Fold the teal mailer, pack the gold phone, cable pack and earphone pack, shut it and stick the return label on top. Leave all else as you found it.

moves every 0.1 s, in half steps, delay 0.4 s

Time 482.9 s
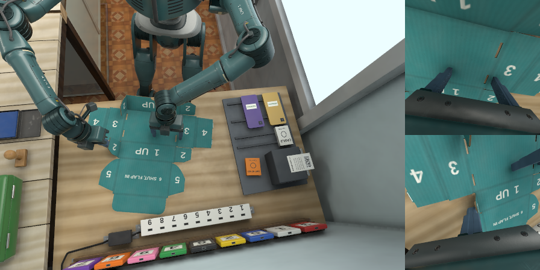C571 R435700307529596497596471493000e382629371 L486708318499598482600500491090e547617353

R526542495502500516500
R516540494501500512500
R508526495
R502508498502500502500
R492486499504500500500e498486500
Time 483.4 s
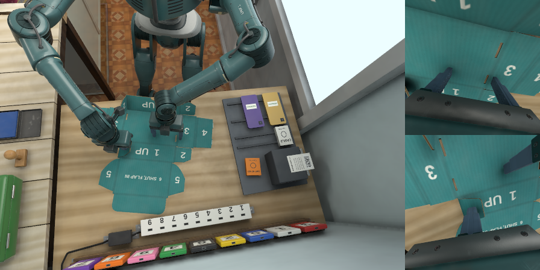C571 R448704306509600499599491492000e400628364 L486708318499598482600500491090e547617353

R482464500508500499500e490476503
R474448499510500499500e486474505
R472446499510500499540
R469452493514500503540
R469458489517500504540
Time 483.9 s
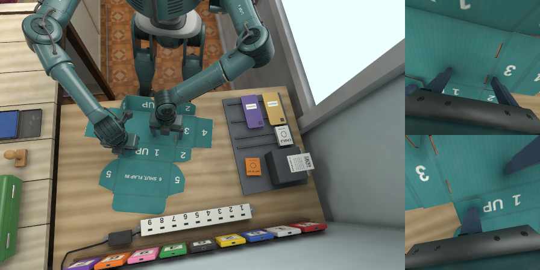C571 R449707306503600501600497492000e405629363 L486708318499598482600500491090e547618353

R481476492512498503534
hold
hold
hold
hold
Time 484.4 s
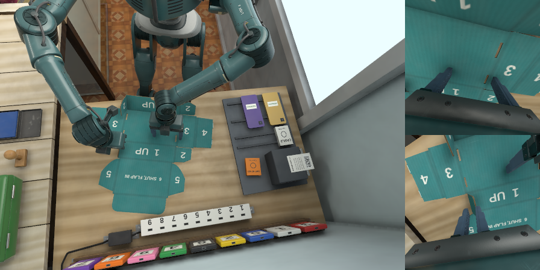C571 R442693305502599512600499492020e405624363 L486708318499598482600500491090e547617353

hold
hold
R500506496
hold
hold
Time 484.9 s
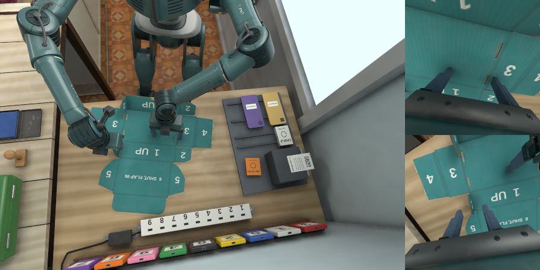C571 R441692305501599514600500492045e406624363 L486708318499598482600500491090e547617353

hold
R499514492500500500479
R497526490
R495534490
R495532488
R497532490
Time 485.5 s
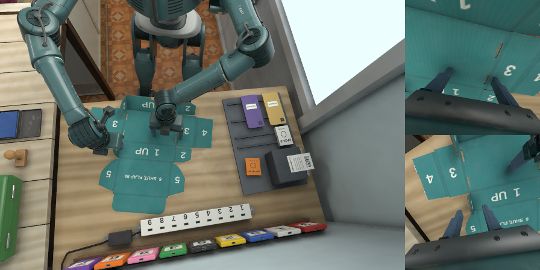C571 R440693305501599514600500492045e406624363 L486708318499598482600500491090e547617353

R497530490
R497520492
R499508494
hold
R500504498500502500476
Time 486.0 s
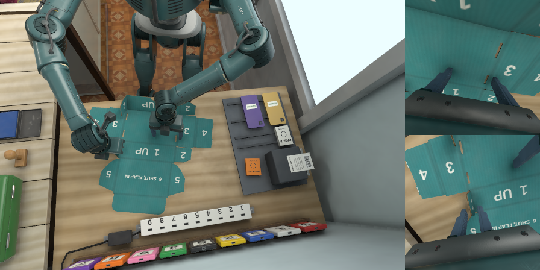C571 R440700303501599514600500492024e408629362 L486708318499598482600500491090e547617353

hold
R500502496
R502502496
hold
hold
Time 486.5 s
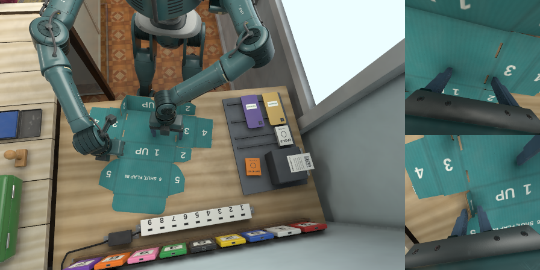C571 R439702302501599513600500492018e409631362 L486708318499598482600500491090e547617353

hold
hold
R499492510502500502504
R500484524
R502478536
R504482540504498500504
